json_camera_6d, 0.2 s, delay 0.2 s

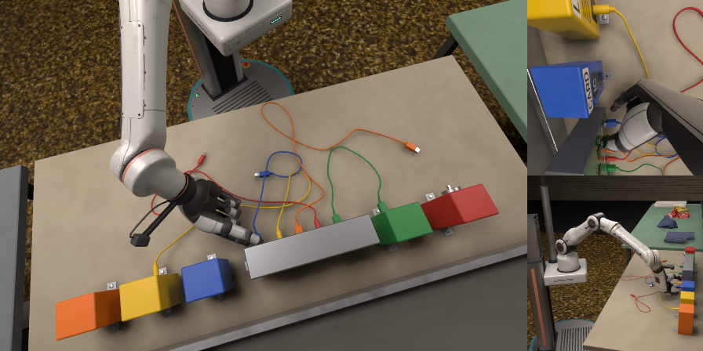R -36 148 616, 86 47 20, -31 18 93, 41, tips 23 25 180, 32 114 182, 9 62 106, -14 57 94, -30 55 85. Base. Camera 1510, -4 -33 -94
{"arm": {"position": [-0.036, 0.148, 0.616], "rotation": [-0.403, 0.865, -0.299, -0.312, 0.177, 0.934], "gripper": 0.041, "thumb": [0.023, 0.025, 0.180], "index": [0.032, 0.114, 0.182], "middle": [0.009, 0.062, 0.106], "ring": [-0.014, 0.057, 0.094], "little": [-0.030, 0.055, 0.085]}, "base": [0.000, 0.000, 0.000]}

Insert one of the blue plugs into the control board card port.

{"arm": {"position": [-0.035, 0.145, 0.595], "rotation": [-0.403, 0.854, -0.329, -0.347, 0.190, 0.918], "gripper": 0.067, "thumb": [0.021, 0.005, 0.177], "index": [0.021, 0.124, 0.179], "middle": [0.009, 0.062, 0.105], "ring": [-0.014, 0.057, 0.094], "little": [-0.030, 0.055, 0.084]}, "base": [0.000, 0.000, 0.000]}
